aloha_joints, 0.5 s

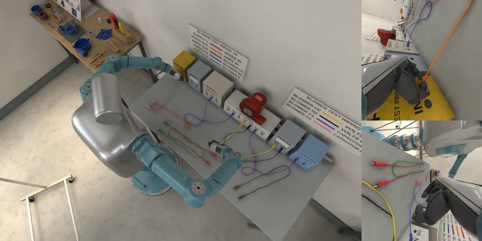R joints 19 98 -40 96 155 -61 -157, 378 -423 137, 58 27 -77, -42 91 0, 13, tips 17 27 106, 18 66 108, 7 44 74. L joints 74 36 -87 79 84 -30 -60, 605 122 54, 53 3 -85, -5 100 0, 2, tips 18 -34 107, 18 -57 108, 6 -45 63. Torso joints 352. Base. Camera 28 -630 1358, 23 36 -91, 69 -71 -11
[1.288, 0.620, -1.522, 1.381, 1.471, -0.530, -1.039, 0.02, 0.018, -0.034, 0.107, 0.018, -0.057, 0.108, 0.006, -0.045, 0.063, 0.336, 1.711, -0.706, 1.682, 2.712, -1.070, -2.749, 0.13, 0.017, 0.027, 0.106, 0.018, 0.066, 0.108, 0.007, 0.044, 0.074, 0.352, 0.000, 0.000, 0.000]

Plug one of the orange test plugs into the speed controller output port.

[1.313, 0.628, -1.567, 1.388, 1.483, -0.495, -1.037, 0.00, 0.020, -0.052, 0.095, 0.022, -0.040, 0.097, 0.006, -0.045, 0.063, 0.336, 1.713, -0.706, 1.684, 2.712, -1.069, -2.748, 0.14, 0.017, 0.027, 0.106, 0.017, 0.067, 0.108, 0.007, 0.044, 0.074, 0.352, 0.000, 0.000, 0.000]
